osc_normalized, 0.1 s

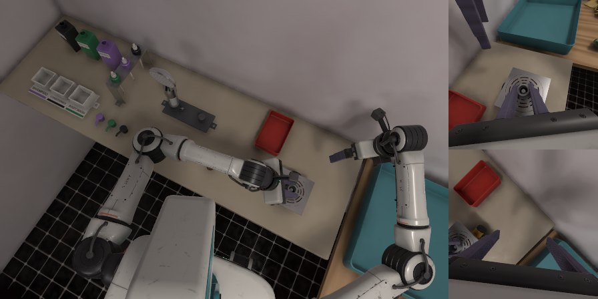R 585 -333 137, 15 9 -98, 49 -87 0, 128. L 421 -182 92, 22 -55 -80, -93 -36 0, 31. Camera 158 -24 992, 33 11 -94, 34 -94 1

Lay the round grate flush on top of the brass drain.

[0.000, 0.000, 0.000, 0.000, 0.000, 0.000, -1.00, 0.000, 0.000, 0.003, 0.000, 0.000, 0.000, 0.28]
